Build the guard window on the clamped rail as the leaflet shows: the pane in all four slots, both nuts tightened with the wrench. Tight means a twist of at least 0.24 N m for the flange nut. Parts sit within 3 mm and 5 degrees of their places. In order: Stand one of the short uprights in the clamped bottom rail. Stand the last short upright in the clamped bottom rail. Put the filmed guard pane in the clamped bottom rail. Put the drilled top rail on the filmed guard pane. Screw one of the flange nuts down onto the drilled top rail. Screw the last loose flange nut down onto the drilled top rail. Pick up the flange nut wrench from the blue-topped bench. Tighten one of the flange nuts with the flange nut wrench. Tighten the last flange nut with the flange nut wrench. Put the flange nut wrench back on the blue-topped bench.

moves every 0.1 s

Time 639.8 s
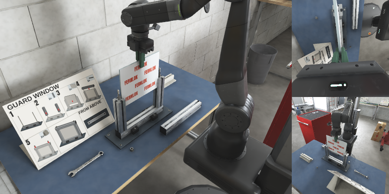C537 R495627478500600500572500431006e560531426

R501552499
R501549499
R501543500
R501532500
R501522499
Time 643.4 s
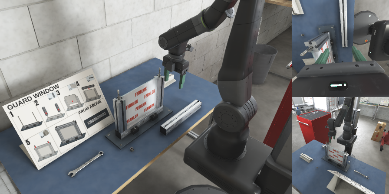C537 R535655482499600500572500431075e568530427

R535551523
R535550524
R535550524
R534548522
R530542519
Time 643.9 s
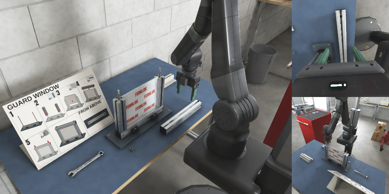C537 R551680494499600499572500431075e557539456

R524534515
R517525511
R511516506
R505507502
hold
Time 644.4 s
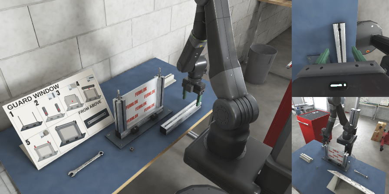C537 R561694500499600500572500431075e556547471

hold
hold
R501500499500501500500
hold
hold
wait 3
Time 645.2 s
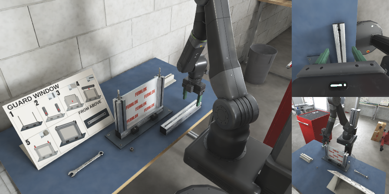C537 R561694500500600500571500430075e556548471

R493503492
R485508484
R478512477
R476514475
R480516479
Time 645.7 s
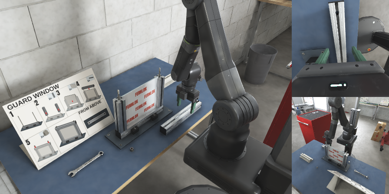C537 R552700491500600500571500430075e547550470

R487516486
R493516492
R497516495
R499515497
R499512499
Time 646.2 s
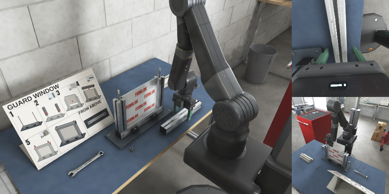C537 R549708488500600500571500430075e538558475

R500507500
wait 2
R500499499500500500460
R500499499500500500460
R500499499500500500460
hold
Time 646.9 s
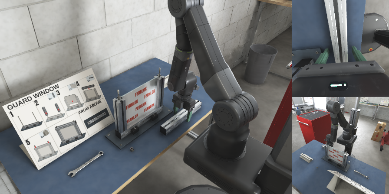C537 R548710488500600500571500430066e536560477

hold
R501500499500500500460
R501500500500500500461
hold
hold
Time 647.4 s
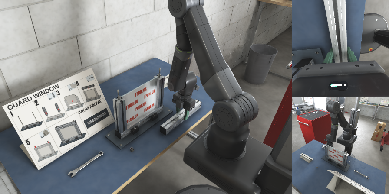C537 R549710488500600500571500430040e537560477

R500500499
hold
hold
hold
hold
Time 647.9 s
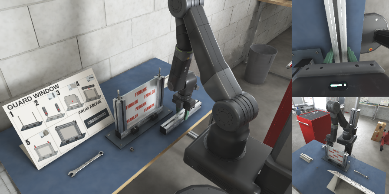C537 R549710488500600500571500430040e537560477

R500489499
R500478499
R499464497
R496454495
R491446491
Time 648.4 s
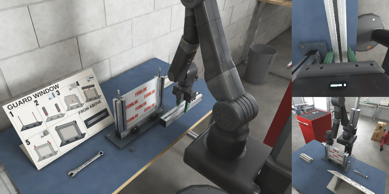C537 R547693486500600500571500430040e544547464

R487443487
R485442485
R484442484
R484442484
R483443485
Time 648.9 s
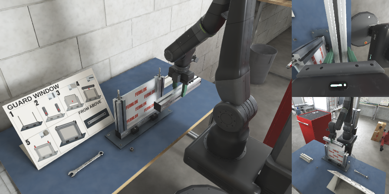C537 R539662478500600500571500430040e565531431

R478444487
R472446490
R463453494
R454460498
R447469504
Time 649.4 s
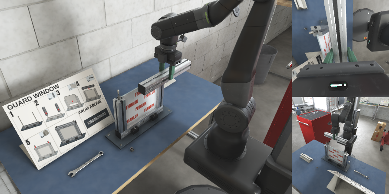C537 R520637474500600500571500430040e576529418

R444477507500499501500
R446484508
R453489507
R466499505
R478509503
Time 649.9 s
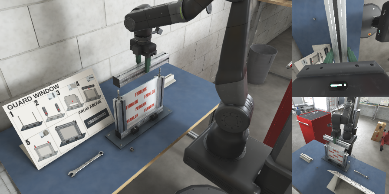C537 R497632477500600500572500430040e562531425

R490513502
R497511501
R501506500
hold
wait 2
R501499499
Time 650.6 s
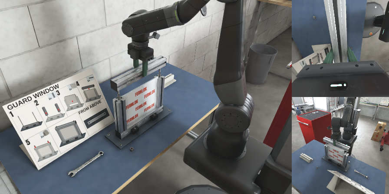C537 R495637478499600500572501430040e557532427

R501501499
R501503499
R501504500
R501504500
R501504499
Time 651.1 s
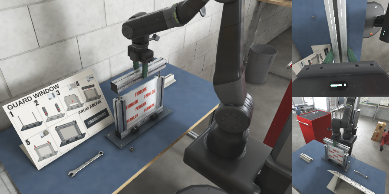C537 R495639478499600500572500430040e556532428

R501504499
R501503499
R501503500
R501503500
hold
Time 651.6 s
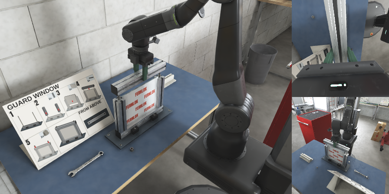C537 R495642478499600500572501430040e555533428

hold
hold
R501506499
R501514499
R501515499
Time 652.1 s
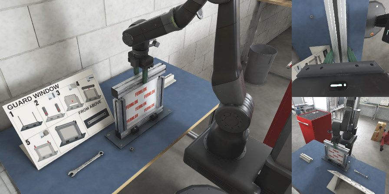C537 R495647478499600500572500430040e553533429

R500511500
R501508500
R501506500
R501504499
R501503499
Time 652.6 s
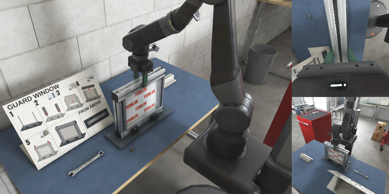C537 R495652478499600500572501430040e550534431

R501501499
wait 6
R501499500500500500525
hold
hold
hold
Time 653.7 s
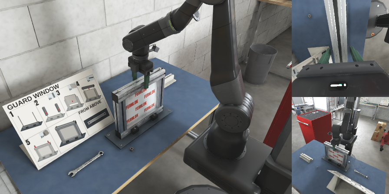C537 R495652478499600500572500431065e549534431

hold
R501500499
R501496499
R501486500
R500474502500499500471
R497463507
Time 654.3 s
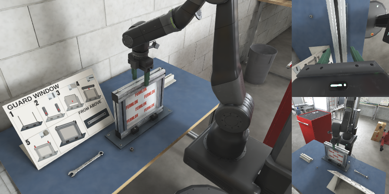C537 R494646478499600500572500431065e553533430

R491463517500497500500
R481474535500492500500
R475491549500489500500
R477510554500487500500
R484526550500486500500
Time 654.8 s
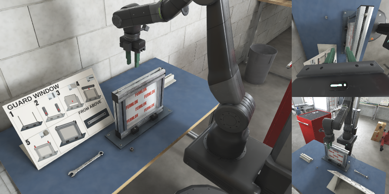C537 R484637497499600499582500443036e544538439

R494542541500487500500
R500552533501488500500
R503556530501488500500
R504557529501488500500
R504557529501488501500
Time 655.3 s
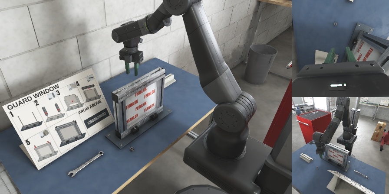C537 R483664517501600499593499464036e529552458

R504557529501488501500
R504556529501488500500
R503553528501489500500
R503547524501490501500
R503538518501492501500
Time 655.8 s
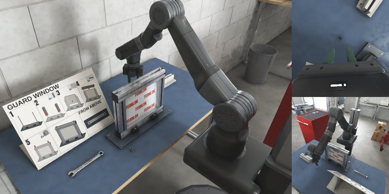C537 R484693533500600500599500485036e520571475

R502526513501495500500
R501516508500497500500
R501507503
hold
hold
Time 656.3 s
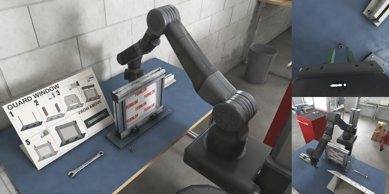C537 R485701537500600499599500490036e518577480

hold
hold
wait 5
R501502499500496500500
R501505498500491500500
R501509498500488500500
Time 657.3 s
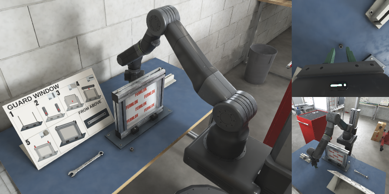C537 R485703536500600500600500498036e517578480

R501511498500486500500
R501512498500486500500
R501512498501488500500
R501512498501492500500
R501511499500496500500
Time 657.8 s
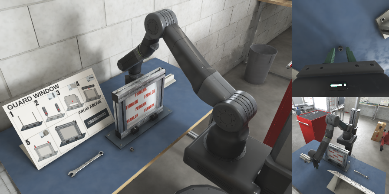C537 R485710536500600500598500519036e515582481

R501507500
hold
hold
R501499499500500501464
R500499499
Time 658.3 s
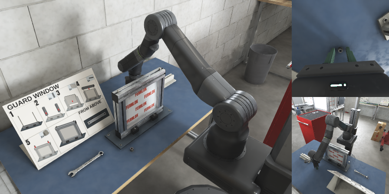C537 R485711536500600500598500520036e515583482

R500499499500500500500
hold
R501499499
hold
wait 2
R500488499
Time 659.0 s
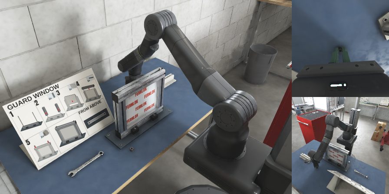C537 R485711536500600500598500520012e515583482

R501475498
R505462494500498500500
R510455489500497500500
R515448484500496500500
R518445479500494500500
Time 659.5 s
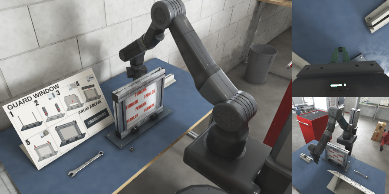C537 R489691532499600500597500523012e523567474

R520443477500493500500
R521443476500494499500
R521443476499494499500
R520443476499493499500
R520443477499493500500
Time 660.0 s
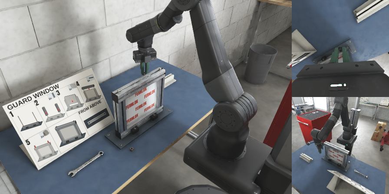C537 R500660519500600500594500535012e540546456

R520444477500494500500
R521444477500494499500
R521446476499494499500
R524460473499494500500
R526478471499494500500
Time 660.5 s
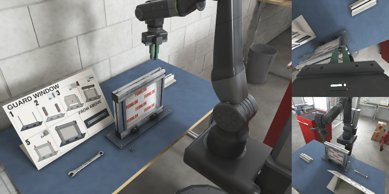C537 R512632506499600500589500546012e559533437

R522499475500495500500
R515515483500497499500
R507519491
R502515497
R501508499
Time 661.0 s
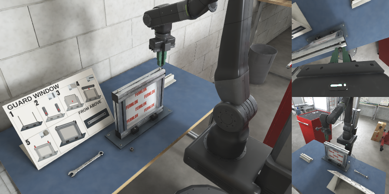C537 R519637498500600500586500550012e563531432

hold
hold
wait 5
R500500500
R499501501
R499502503
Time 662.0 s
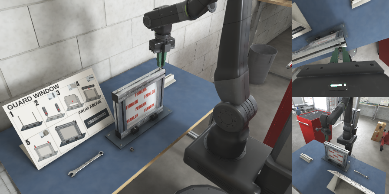C537 R518638499500600500586500550012e562532433

R498502504
R498503504
R498503503
R499503502
R500503501
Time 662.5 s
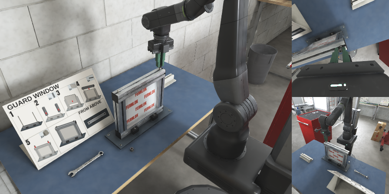C537 R517640501500600500586500550012e560532435

R500504500
R500504499
R500504499
R501504499
R501504499
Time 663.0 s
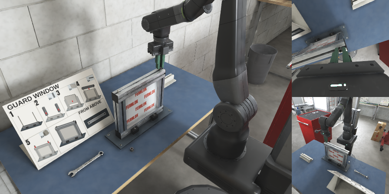C537 R517642501500600500586500550012e559533436

hold
hold
R500502499500518500500
R500502499500538500500
R500502499500549500500
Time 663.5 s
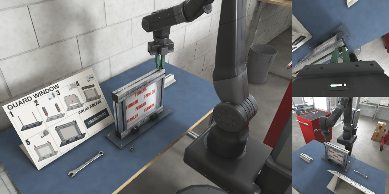C537 R517642501500600500597500525012e559533436

R500502499500553500500
R500502499500555500500
R500502499500556500500
R500502499500556500500
R500502499500556500500
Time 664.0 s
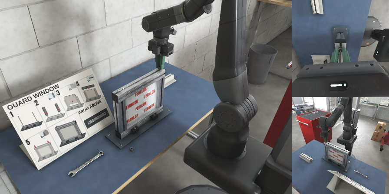C537 R517643501500600500572500431012e559533436

R500502499500556500500
R500502499500556500500
R500502499500556500500
R500502499500556500500
R500502499500557500500
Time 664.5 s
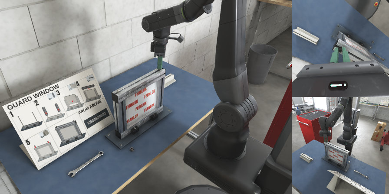C537 R517643501500600500487500401012e559533436

R500502499500557500500
R500502499500556500500
R500502499500556500500
R500502499500556500500
R500502499500556500500
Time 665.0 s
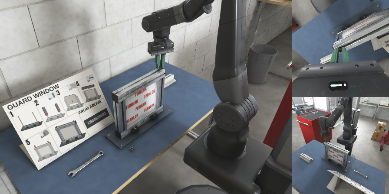C537 R517643501500600500404500472012e559533436

R500502499500556500500
R500502499500556500500
R500502499500556500500
R500502499500556500500
R500502499500556500500
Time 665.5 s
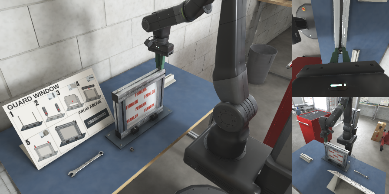C537 R517643501500600500427500569012e559533436

R500502499500556500500
R500502499500556500500
R500502499500555500500
R500502499500552500500
R500502499500545500514
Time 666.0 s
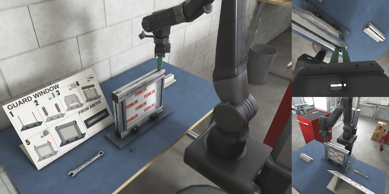C537 R517643501500600500521500598012e559533436

R500502499500527500510
hold
hold
hold
hold
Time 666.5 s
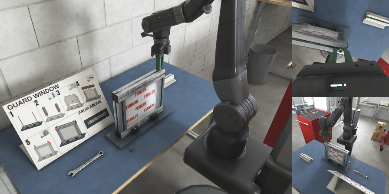C537 R517643501500600500543500590022e559533437

R501499500500498500500
R501499500500484500500
R500499499500467500500
R500499499500455500500
R501499499500448500500
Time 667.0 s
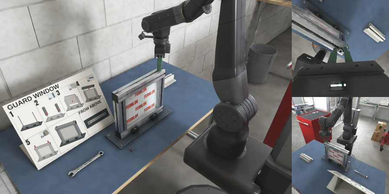C537 R517643501500600500511500599022e559533437

R501500500500445501500
R501500500500445501500
R500500499500445500500
R500499499500444500500
R500499499500444500500
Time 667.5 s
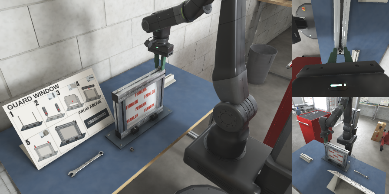C537 R517643501500600500420500560022e559533437

R501500500500445500500
R501500500500445500500
R501500499500445500500
R500499499500445500500
R500499499500445500500
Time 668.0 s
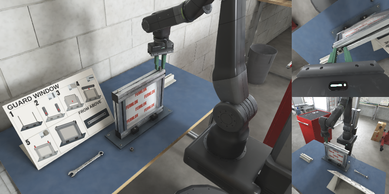C537 R517643501500600500408500461022e559533437

R500500500500444500500
R501500499500444500500
R501499499500445500500
R501499499500445500500
R500500500500445500500
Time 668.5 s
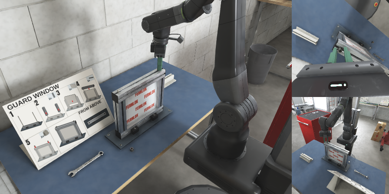C537 R517643501500600500498500400022e559533437

R500500500500445501500
R500499499500444501500
R501499499501444500500
R501500499501445500500
R501500499500446500500
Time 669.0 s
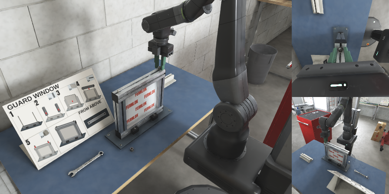C537 R517643501500600500585500448022e559533436

R501499500500451500500
R500499500500459500478
R500500499500475500500
R500500499500489500500
hold
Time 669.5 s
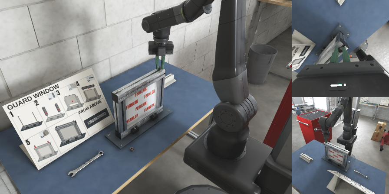C537 R517643501500600500600500506012e559533437

R500500500500499500500
hold
hold
hold
hold
R500500500500518500500
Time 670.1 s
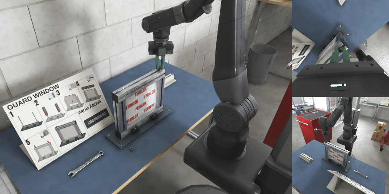C537 R517643501500600500600500508012e559533437

R500500500500537500500
R500500500500547500500
R500500500500552500500
R500500500500555500500
R500500499500556500500
